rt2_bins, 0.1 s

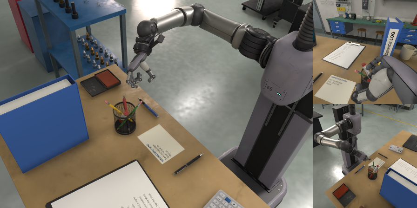R 504 -276 181, 2 70 -71, 99 -10 -7, 26, tips 14 13 91, 13 66 91, 6 36 62, -8 34 55. Camera 944 318 844, -45 -54 -71, -79 62 3

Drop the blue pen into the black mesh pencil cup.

0 124 128 120 114 127 130 172 128 128 128 128 128 128 128 128 128 128 128 128
